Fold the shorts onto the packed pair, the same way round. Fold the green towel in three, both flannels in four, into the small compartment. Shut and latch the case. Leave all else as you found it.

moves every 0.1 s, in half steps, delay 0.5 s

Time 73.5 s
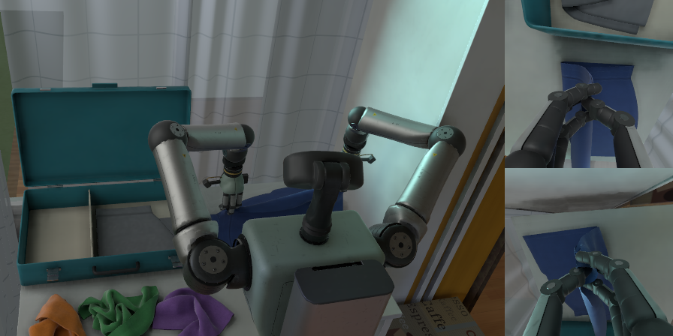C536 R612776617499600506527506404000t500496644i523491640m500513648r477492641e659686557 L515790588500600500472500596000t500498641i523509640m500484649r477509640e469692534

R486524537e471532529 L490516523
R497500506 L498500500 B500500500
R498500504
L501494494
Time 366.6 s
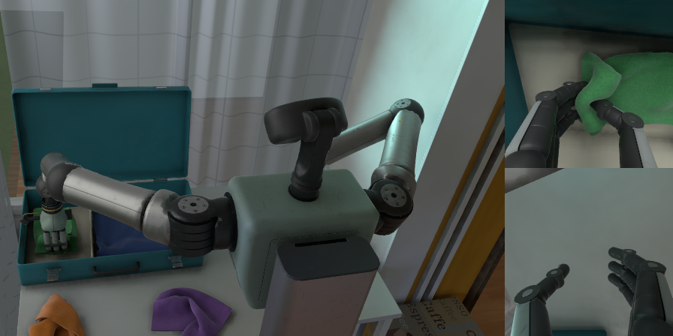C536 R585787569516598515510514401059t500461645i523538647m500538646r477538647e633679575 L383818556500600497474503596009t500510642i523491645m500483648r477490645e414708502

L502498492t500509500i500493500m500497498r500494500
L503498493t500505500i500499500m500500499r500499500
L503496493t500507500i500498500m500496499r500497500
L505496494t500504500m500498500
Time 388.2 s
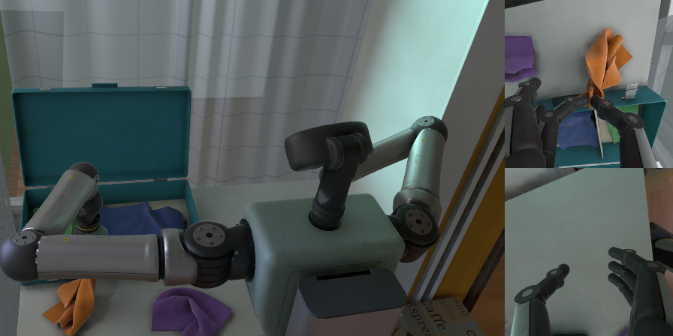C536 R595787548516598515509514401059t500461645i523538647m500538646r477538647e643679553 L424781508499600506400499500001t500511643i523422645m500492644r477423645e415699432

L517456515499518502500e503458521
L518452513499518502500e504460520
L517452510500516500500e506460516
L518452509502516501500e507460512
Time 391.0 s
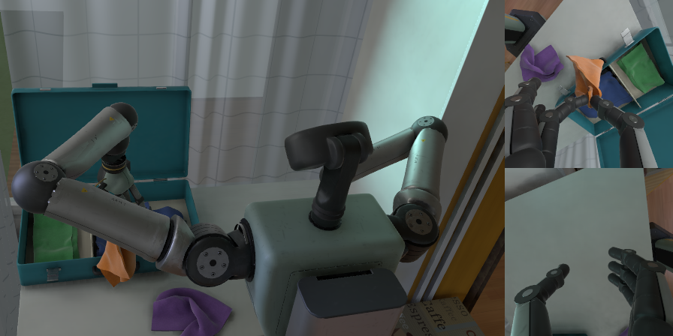C536 R595787548516598515509514401059t500461645i523538647m500538646r477538647e643679553 L438743521498600507413495549001t500511643i523422645m500492644r477423645e420666446

L537456511501514503500e520460518
L538460509500514500500
L538460509500514500500
L537460511500514500500
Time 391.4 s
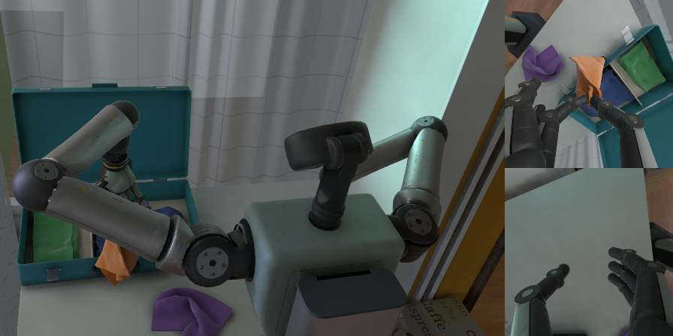C536 R595787548516598515509514401059t500461645i523538647m500538646r477538647e643679553 L439740522499600507415495553001t500511643i523422645m500492644r477423645e420665446

L538464509499514502500
L541470511499514502500
L543476511500514500500
L541482512500514500500
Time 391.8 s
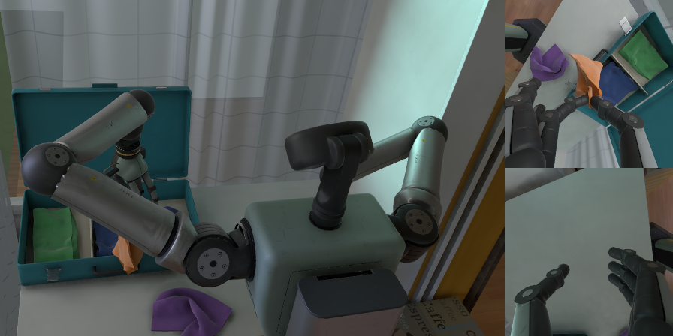C536 R595787548516598515509514401059t500461645i523538647m500538646r477538647e643679553 L446731524498600507421494561001t500511643i523422645m500492644r477423645e424658449

L541486512500514500500e519476520
L542488513501512498500
L542490515503512499500
L543492516504512497500
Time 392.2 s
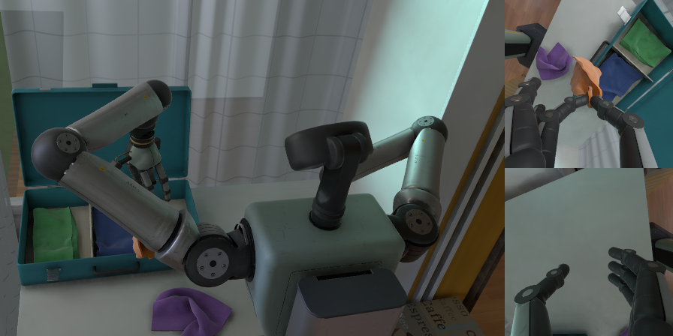C536 R595787548516598515509514401059t500461645i523538647m500538646r477538647e643679553 L455725527498600507428494569001t500511643i523422645m500492644r477423645e428651453

L545494517504512497500
L546492519503512499500
L544494519503512499500
L547494522503512499500e524484529
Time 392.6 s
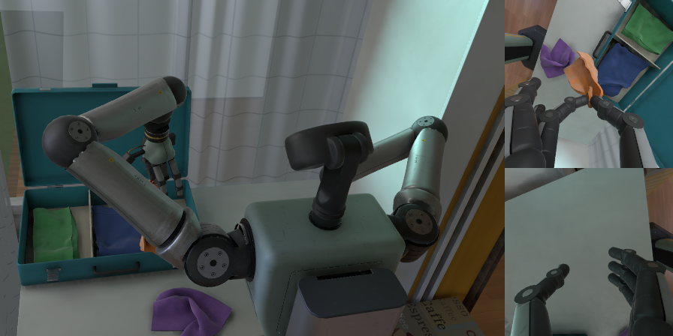C536 R595787548516598515509514401059t500461645i523538647m500538646r477538647e643679553 L463722530499600507435493576001t500511643i523422645m500492644r477423645e432647457

L548494520503512499500e524484529
L546494519501512498500e521488530
L546496519502512496500e521490530
L545496521504512497500
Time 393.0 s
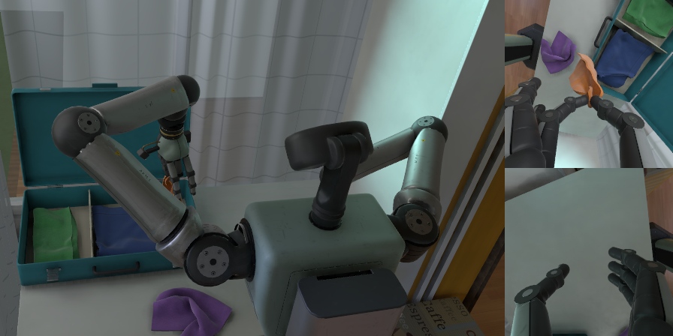C536 R595787548516598515509514401059t500461645i523538647m500538646r477538647e643679553 L473721535500600509442493581001t500511643i523422645m500492644r477423645e435644462

L546496519503512499500
L544498519503510499500
L546498519503510499500
L546498519503508499500
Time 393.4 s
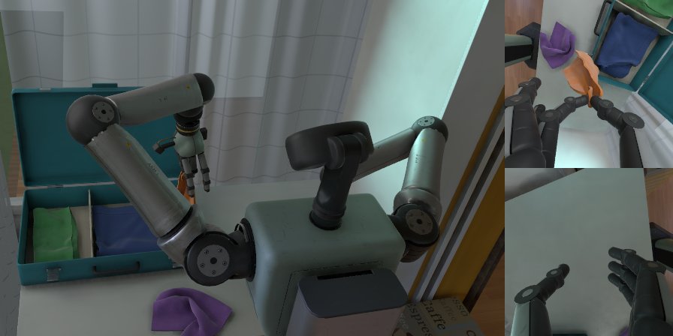C536 R595787548516598515509514401059t500461645i523538647m500538646r477538647e643679553 L483720540502599510449492586001t500511643i523422645m500492644r477423645e440641468

L544498519503508499500
L545502517503508499500
L545502517503508499500
L544502519503508499500e531494528
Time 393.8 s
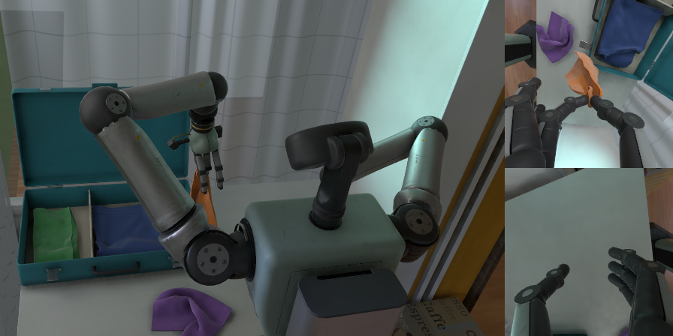C536 R595787548516598515509514401059t500461645i523538647m500538646r477538647e643679553 L492720545504599512456491590001t500511643i523422645m500492644r477423645e445639474

L546504519503508499500
L544504519504506500500
L544504519504506500500
L542504515503506499500
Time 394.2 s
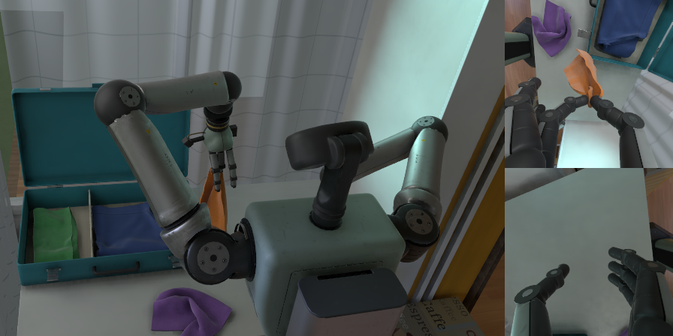C536 R595787548516598515509514401059t500461645i523538647m500538646r477538647e643679553 L502720549504599513462490592001t500511643i523422645m500492644r477423645e450638481

L540506514503506499500
L535506514503506499500
L530504512503506499500
L524504509
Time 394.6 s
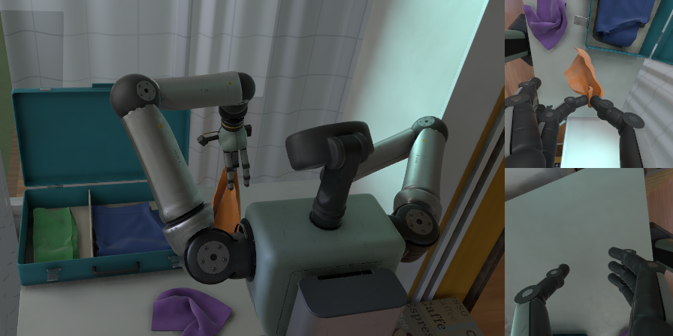C536 R595787548516598515509514401059t500461645i523538647m500538646r477538647e643679553 L512721554505599515467488593001t500511643i523422645m500492644r477423645e457637487

L517502506500504500500
L514502502
L510500502
L506500501
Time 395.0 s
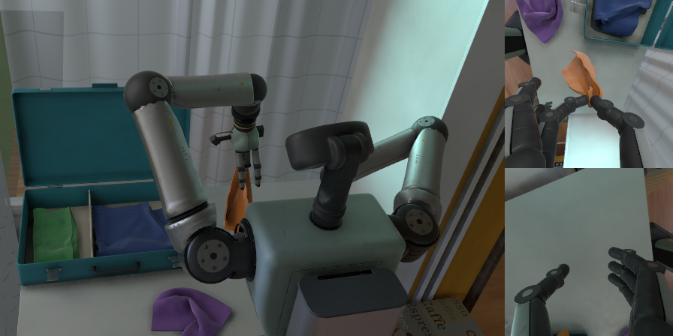C536 R595787548516598515509514401059t500461645i523538647m500538646r477538647e643679553 L520723558506599516471487595001t500511643i523422645m500492644r477423645e463637492

L504500500502502501500
L503500499
hold
L502498496
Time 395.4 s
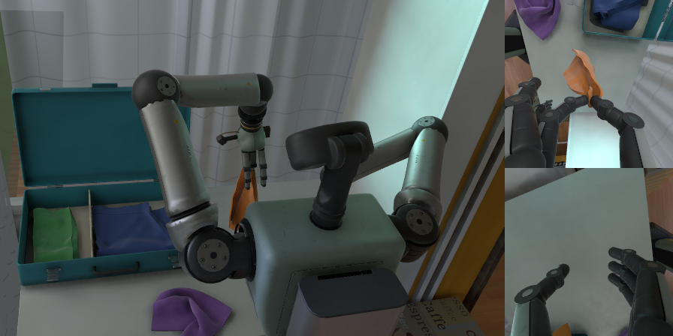C536 R595787548516598515509514401059t500461645i523538647m500538646r477538647e643679553 L524724560506599516473487595001t500511643i523422645m500492644r477423645e466638495

hold
hold
hold
hold
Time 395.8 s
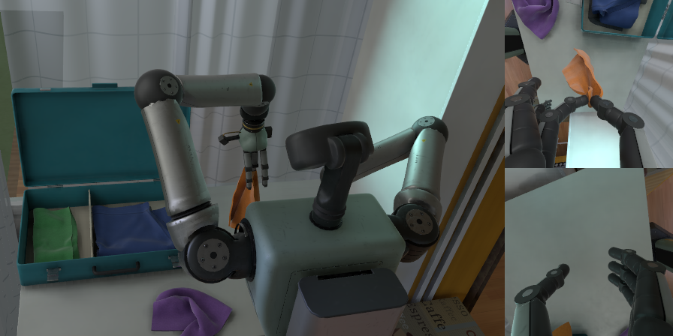C536 R595787548516598515509514401059t500461645i523538647m500538646r477538647e643679553 L525724560506598516474486595001t500511643i523422645m500492644r477423645e467638496

hold
L495500496
hold
hold
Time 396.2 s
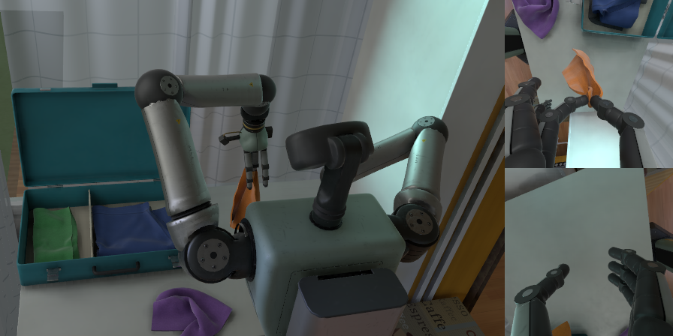C536 R595787548516598515509514401059t500461645i523538647m500538646r477538647e643679553 L526724560506598516474486595001t500511643i523422645m500492644r477423645e467638496

hold
hold
hold
hold
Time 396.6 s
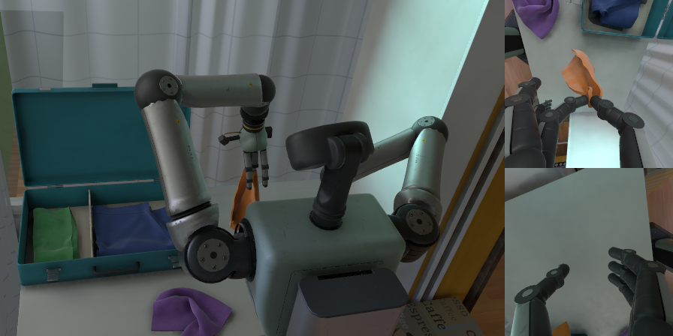C536 R595787548516598515509514401059t500461645i523538647m500538646r477538647e643679553 L525724560506598516474486595001t500511643i523422645m500492644r477423645e467638496

hold
hold
hold
hold
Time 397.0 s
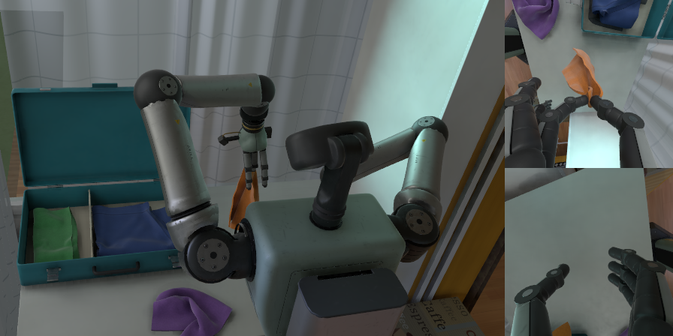C536 R595787548516598515509514401059t500461645i523538647m500538646r477538647e643679553 L525724560506598516474486595001t500511643i523422645m500492644r477423645e467638496

hold
hold
hold
hold
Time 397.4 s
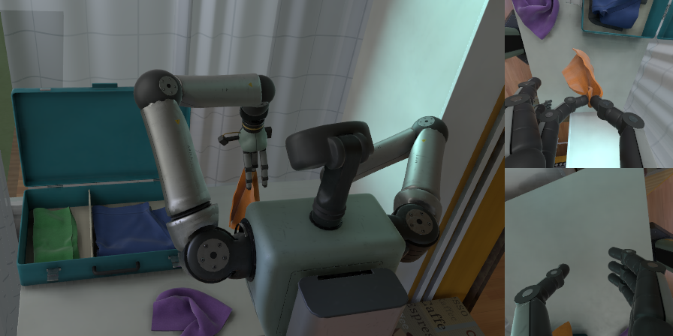C536 R595787548516598515509514401059t500461645i523538647m500538646r477538647e643679553 L525724560506598516474486595001t500511643i523422645m500492644r477423645e467638496

hold
hold
hold
hold
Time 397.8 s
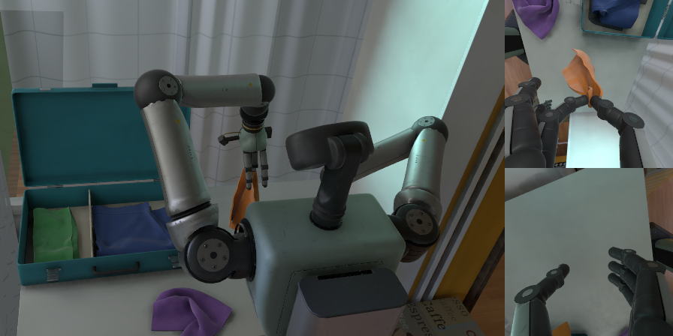C536 R595787548516598515509514401059t500461645i523538647m500538646r477538647e643679553 L525724560506598516474486595001t500511643i523422645m500492644r477423645e467638496

hold
hold
hold
hold
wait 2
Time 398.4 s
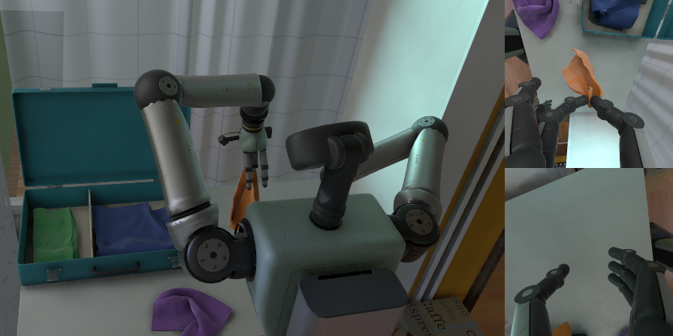C536 R595787548516598515509514401059t500461645i523538647m500538646r477538647e643679553 L525724560506598516474486595001t500511643i523422645m500492644r477423645e467638496

hold
hold
hold
hold
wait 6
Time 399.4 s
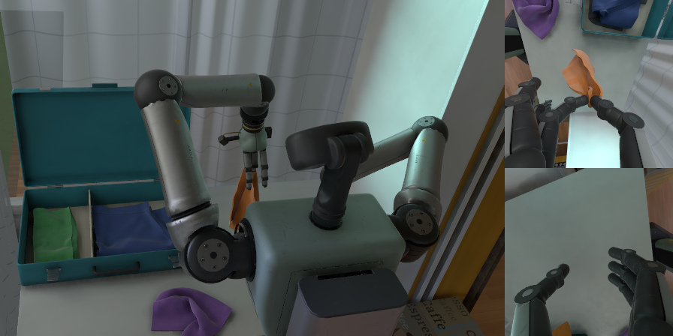C536 R595787548516598515509514401059t500461645i523538647m500538646r477538647e643679553 L525724560506598516474486595001t500511643i523422645m500492644r477423645e467638496

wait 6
Rr500501500
Rt500494502i500509501m500506502r500510501
Rt500485503i500528500m500517503r500528500
Rt500471502i500547493m500528502r500546493
Rt500472499i500552484m500530498r500552484
Rt500476497i500532488m500521497r500533488
Rt500487497i500518490r500519489
Rt500492498i500509494r500510492
Rt500497499i500508494
Rt500500499m500499500
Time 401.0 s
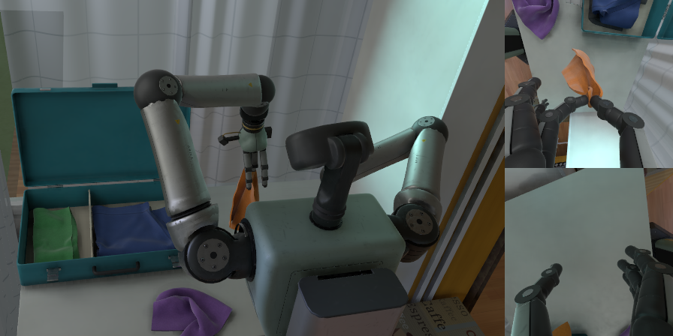C536 R595787548516598515509514401098t500443648i523572646m500558650r477571646e643679553 L525724560506598516474486595001t500511643i523422645m500492644r477423645e467638496

Rt500505500m500495500
R496498498t500508500m500492500 L498498499500498500500
R496496500499500502500t500510500m500490500 L498498499500496500500
R495496502t500510499m500490499 L496500498500496500500
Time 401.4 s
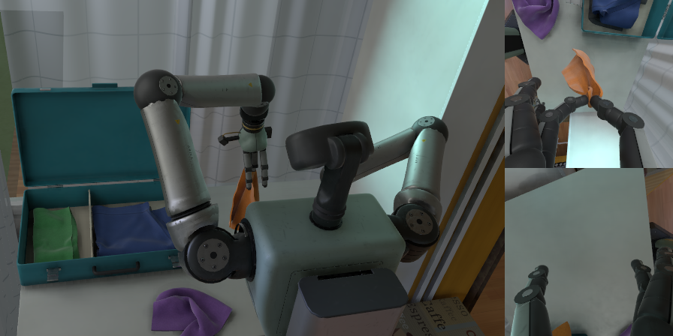C536 R595787548516598515509514401126t500425645i523599632m500573647r477599632e643679553 L525724560506598516474486595001t500511643i523422645m500492644r477423645e467638496

R493496501499502502500t500509499m500490499 L498498499501494498500e503498499
R490496502499502502500t500507500m500490500 L498498499499492497500
R487494505498502504500t500506500m500489500 L496498500498490499500
R481492507497502505500t500506500m500489500 L494498504500486500500
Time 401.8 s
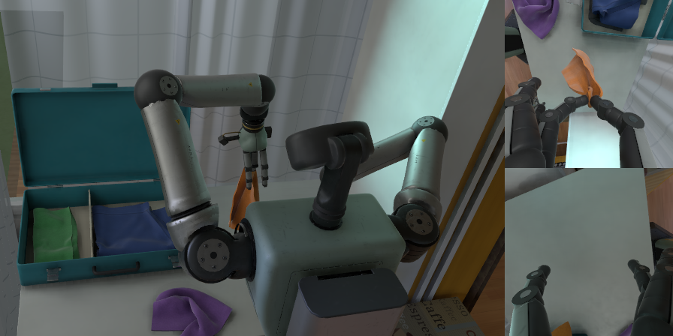C536 R595787548516598515509514401118t500431645i523602629m500567647r477602629e643679553 L525724560506598516473486595001t500511643i523422645m500492644r477423645e467638496

R478492509498502508500t500507500m500488500 L495498506501482498500
R475490510498502510500t500508500m500488500 L495498506499480497500
R473490511496504509500t500508500m500488500 L493498506499478497500
R473490511496504509500t500509500m500488500 L493500506499476497500
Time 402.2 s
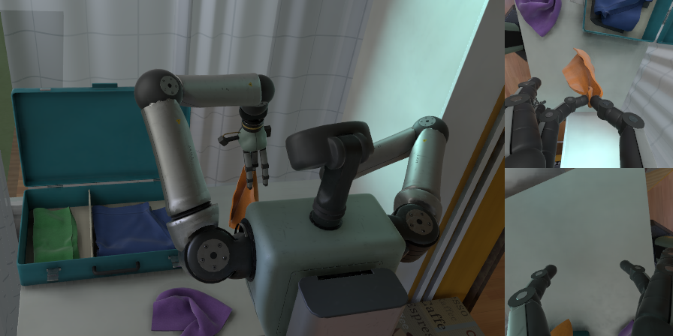C536 R593786549514598514508513401096t500441645i523602629m500555647r477602629e643678553 L525724561506599516468487594001t500511643i523422645m500492644r477423645e467637496

R470490512496504509500t500509500m500495500 L490498506499476497500
R473490511496504509500t500509500m500495500 L492498507499476497500
R473490511495504511500t500509500m500497500 L492498507499476497500
R473490510495504511500t500509500 L493500506498476499500
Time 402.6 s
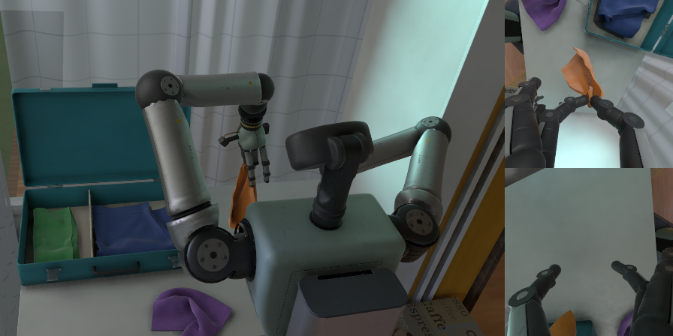C536 R588784552509599511505511401076t500448645i523602629m500541647r477602629e645678552 L524724563505599516455488589001t500511643i523422645m500492644r477423645e468638497

R473490511496504509500t500510500m500498500 L493498506498474499500
R473490510496504509500t500506499i500499501m500489498r500499501 L495498506499476497500
R473490510497504512500t500501500i500500499m500499500r500501500 L493498506499476497500
R474490508497504512500t500502500 L493498506499476497500
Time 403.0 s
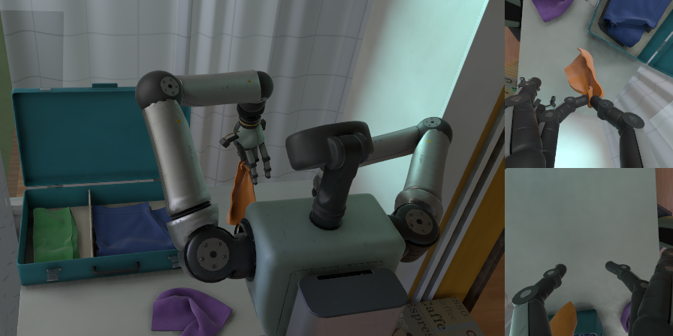C536 R582783555502600508502508400058t500457645i523602629m500533647r477602629e646678552 L522724565504599516440489579001t500511643i523422645m500492644r477423645e468639498

R474492508496504509500t500503500 L493498506499476497500
R477492507496502509500t500503500i500504496 L493498506499476497500e507502508
R477490507498502510500i500504496 L493498506499474497500e508502506
R477490507499504511500i500504496 L493498506499476497500e506504507
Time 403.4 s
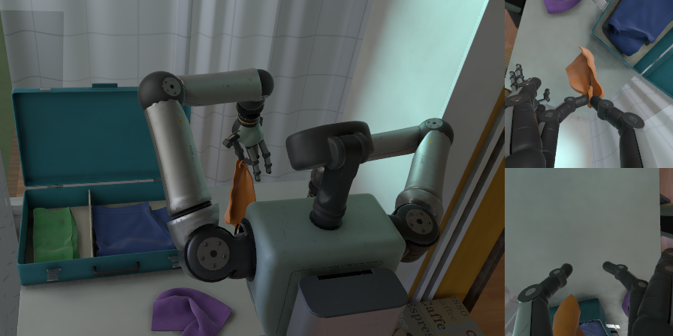C536 R576781558495600504498504400043t500466645i523602630m500527646r477602629e647679552 L521724567502599516426491567001t500511643i523422645m500492644r477423645e468641500

R478492505500504513500i500504496 L494500504499476497500
R478492505500504513500i500504496 L493498506499474497500
R478492505501504512500i500504496 L493498506501476498500
R478492505501502512500e505502498 L493498506501476498500
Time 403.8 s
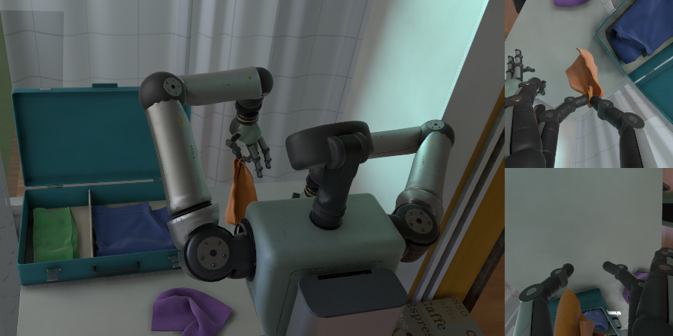C536 R571779560487599501496501400044t500468645i523599632m500529647r477602630e648680552 L519724569501599515415493552001t500511643i523422645m500492644r477423645e469641501

R478492505501502512500 L492498503499476497500
R478492505502504514500 L494498504499474497500e510498502
R479492503502504514500i500504496 L494500504501476498500e514490498
R481492502501502512500 L494498504501476498500
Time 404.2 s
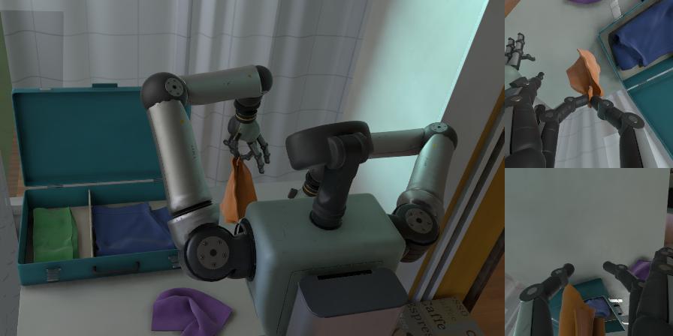C536 R566777561479598502493500400044t500468645i523599632m500530647r477601630e650681551 L518724570500599515407495535001t500511643i523422645m500492644r477423645e469642502

R480492504501502512500 L494498504501476498500
R480494504503504512500i500504496 L493500506499476497500
R479494503502504514500 L493498506499476497500
R479494501500502513500 L493498506501476498500
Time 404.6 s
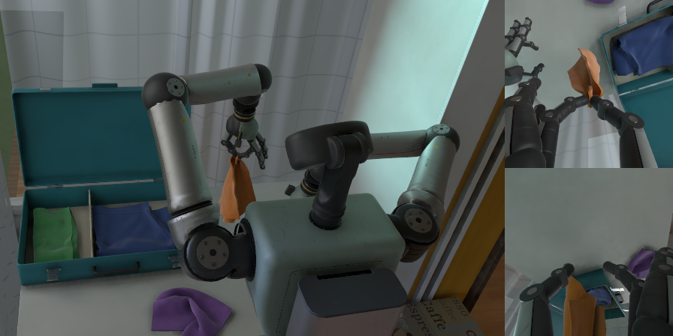C536 R561776563471596503491500400044t500468645i523599633m500530647r477601630e652682550 L517724572500599515402497520001t500511643i523422645m500492644r477423645e470642503

R481492502501502512500i500504496 L494498504501476498500e506502505
R482492500503504512500 L495498502501476498500e513494501
R485494499501504512500 L495498502501478498500e514490498
R487496500502502510500 L495498502499480497500
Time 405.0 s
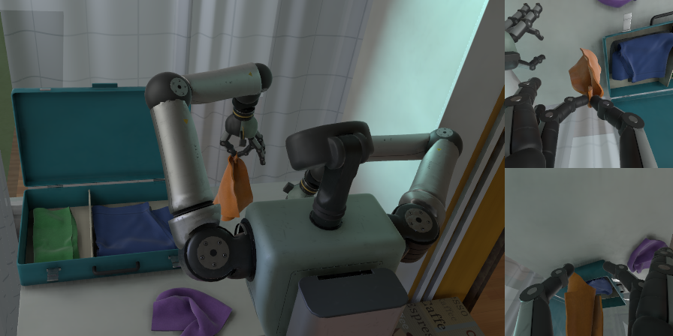C536 R557775564461592505488501401044t500468645i523598633m500530647r477601630e654685550 L515724574498599514400498500001t500511643i523422645m500492644r477423645e471642503

R487496500500502509500i500504496 L495498502499482497500
R489496499501502507500 L495500502501486498500
R492496498502500505500 L496498500501490498500
R495496496500500504500 L497498496500492500500
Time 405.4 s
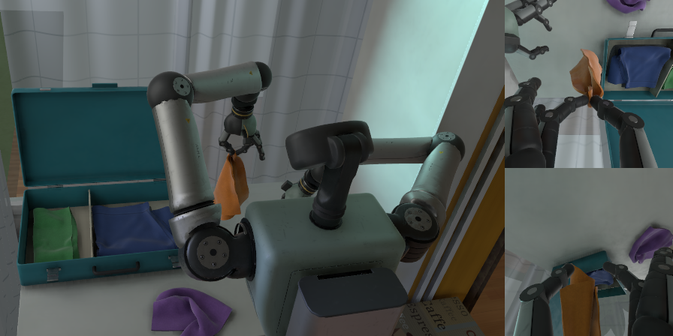C536 R552774565453588507486500401044t500468645i523598633m500530647r477601630e657687549 L514724575497599514402500482000t500511643i523422645m500492644r477423645e473642504

R495498496i500504496 L497498496500494500500
R496498498
R496498498502500501500 L499498497500498500500
hold
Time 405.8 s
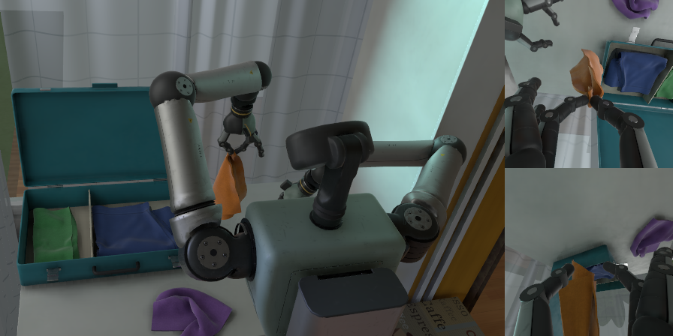C536 R550773566448585508485500401044t500468645i523598633m500530647r477601630e658689548 L514724576497599514405501470000t500511643i523422645m500493644r477423645e474642504

R499498497i500504496
L497498496
hold
hold
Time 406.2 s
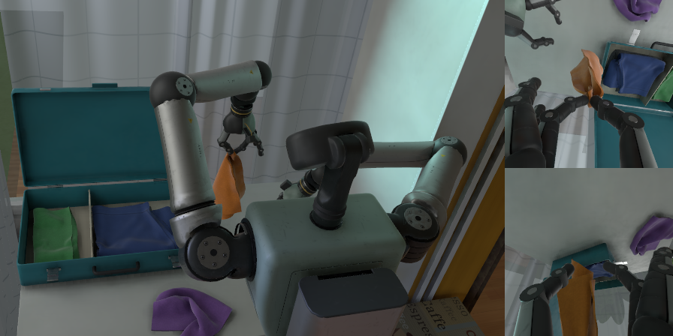C536 R549773566447584508485500401044t500468645i523598634m500530647r477601630e659690548 L513724576496599513406501467000t500511643i523422645m500493644r477423645e474642504

hold
Ri500504497
hold
Rt500502500i500505495m500498500
R496498498t500505500m500495500
Rt500505500
R495498497t500505500m500495500
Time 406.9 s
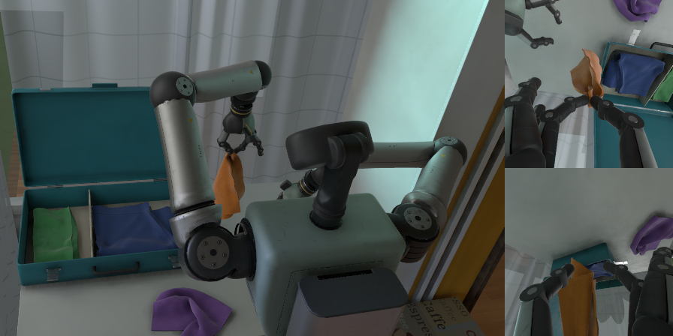C536 R549773566446584509485500401044t500468645i523597634m500530647r477601630e659690548 L513724576496599513406501466000t500511643i523422645m500493644r477423645e474642504

R492498498499498502500t500504499m500495499r500501499
R489498499t500512497i500502499m500483495r500499501
R488498501500498500500t500502500i500504496m500498500r500501499
R481496502500498500500m500503501r500502498
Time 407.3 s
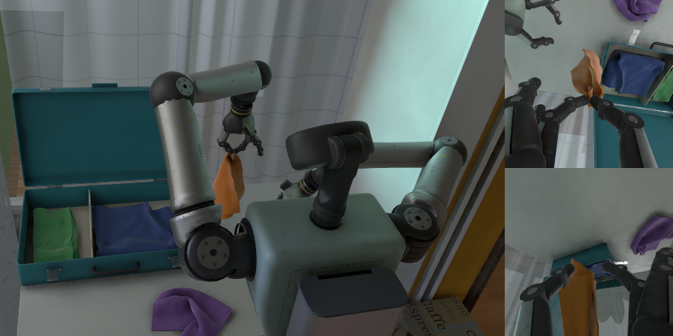C536 R549773566446584509485500401041t500469645i523599632m500528647r477601630e659690548 L513724576496599513406501466000t500511643i523422645m500493644r477423645e474642504

R474496503502496501500
R470498503501494503500i500502498
R467498504499494502500
R464496505499494502500r500503497e466496515
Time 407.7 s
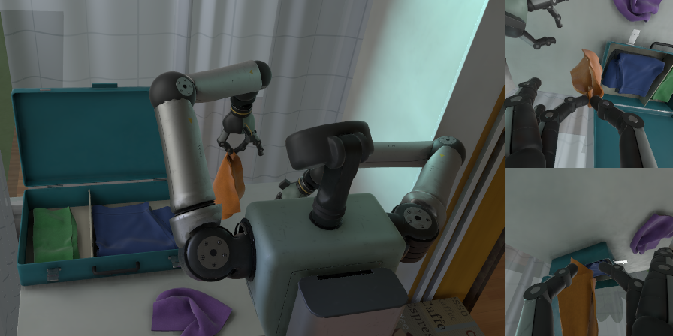C536 R548773566446584508485500401031t500474645i523598633m500523646r477601631e658690549 L513724576496599513406501466000t500511643i523422645m500493644r477423645e474642504

R463496504501494503500e465494514
R461498504501494503500
R461500504501494503500
R460500501
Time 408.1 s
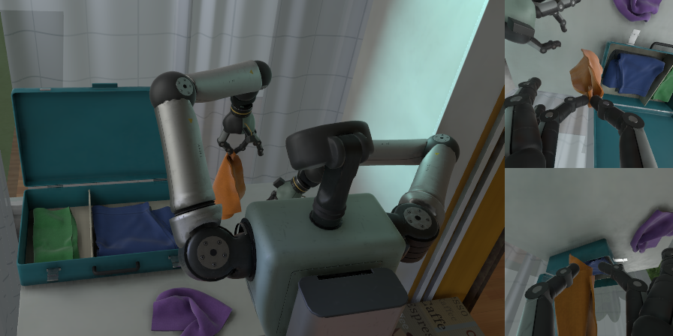C536 R543772567445583506489500401029t500476645i523602629m500522646r477601631e654690551 L513724576496599513406501466000t500511643i523422645m500493644r477423645e474642504

R461500499
R462498500
R465500499
R470500499
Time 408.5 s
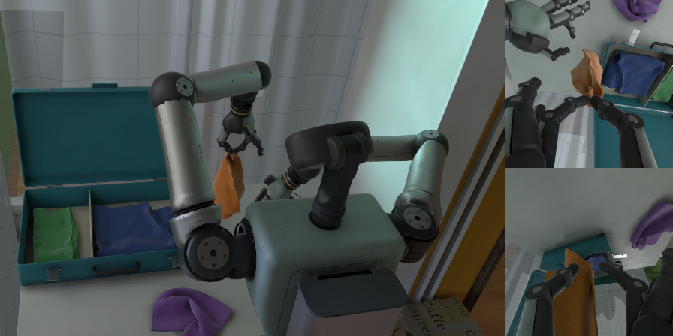C536 R535772569443582504493500400029t500476645i523602629m500523646r477601631e647689554 L513724576496599513406501466000t500511643i523422645m500493644r477423645e474642504

R477500498
R484500497
R490500498
R493500497
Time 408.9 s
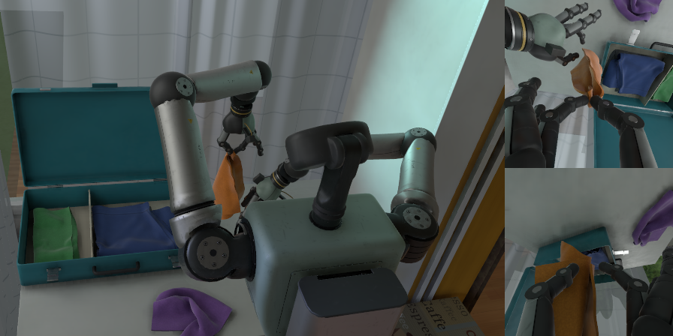C536 R526772570443582503495500400029t500476645i523602629m500523646r477601631e639690556 L513724576496599513406501466000t500511643i523422645m500493644r477423645e474642504

R495500497
R496500498
R496498498
hold
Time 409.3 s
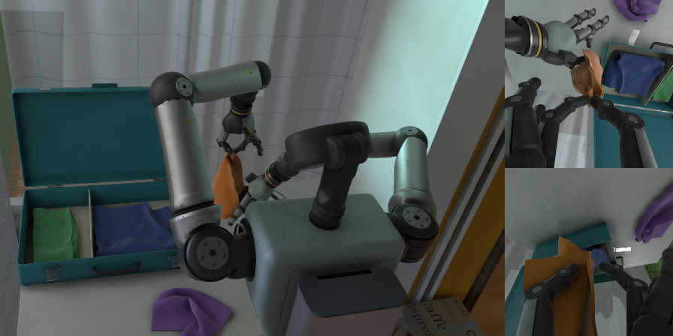C536 R521773570443582503495500400029t500476645i523602629m500523646r477601631e634691558 L513724576496599513406501466000t500511643i523422645m500493644r477423645e474642504

hold
hold
hold
hold
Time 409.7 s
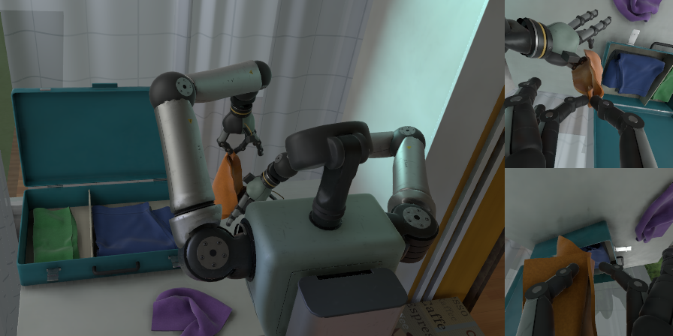C536 R520773570443582503495500400029t500476645i523602629m500523646r477601631e633691558 L513724576496599513406501466000t500511643i523422645m500493644r477423645e474642504

hold
hold
R499498497t500502500m500499500r500502498
R499496497t500504499m500495499
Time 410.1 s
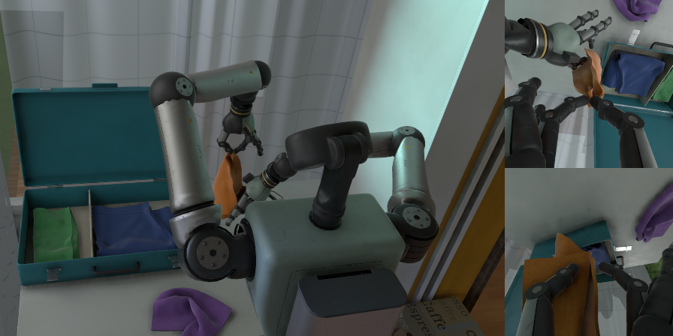C536 R520773570443582503495500400029t500476645i523602629m500523646r477601631e633691558 L513724576496599513406501466000t500511643i523422645m500493644r477423645e474642504

R497496496t500512496i500498502m500482494r500499500
R497496496t500502500i500501500m500498500r500502498
Rt500502501m500499502r500503497
R499496497t500506499i500499501m500493498r500503497
R497496496t500518493i500494505m500474488r500500499
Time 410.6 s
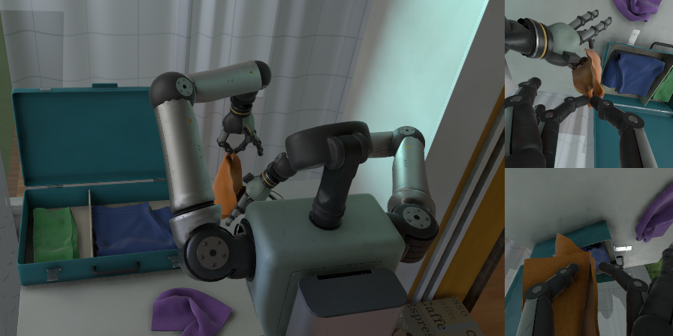C536 R519773570442582503495500400029t500476645i523602629m500523646r477600631e633691558 L513724576496599513406501466000t500511643i523422645m500493644r477423645e474642504

R497496496t500527487m500462477r500497502
R497496496t500523488i500494505m500471481r500496503
Ri500494505m500471482r500496503
R499496497i500494505
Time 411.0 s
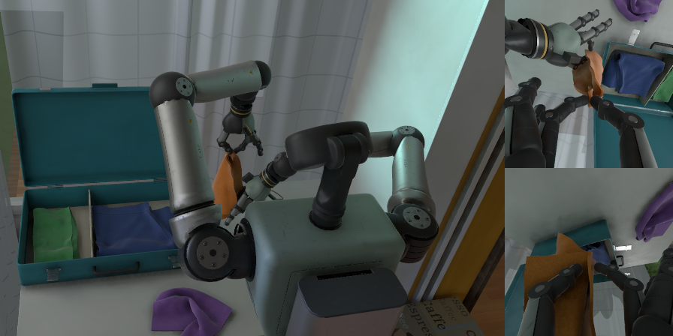C536 R519772570443582503495500400018t500481644i523603629m500516646r477598633e632691558 L513724576496599513406501466000t500511643i523422645m500493644r477423645e474642504

R499496497i500493505r500499501
Rt500522488i500494504
R500498496i500497502
Ri500496502
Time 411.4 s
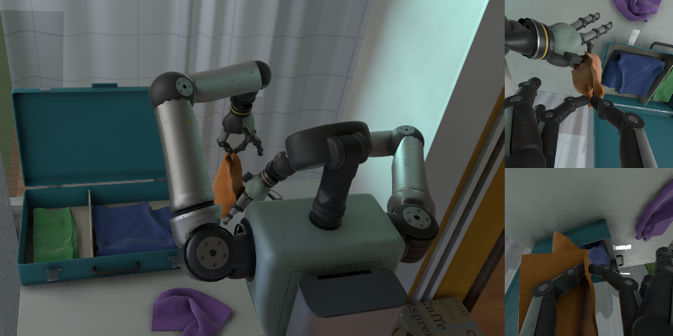C536 R519772569442582503495500400000t500488642i523597634m500506642r477591638e632691558 L513724576496599513406501466000t500511643i523422645m500493644r477423645e474642504

Ri500496502
hold
Ri500496502
Ri500496502
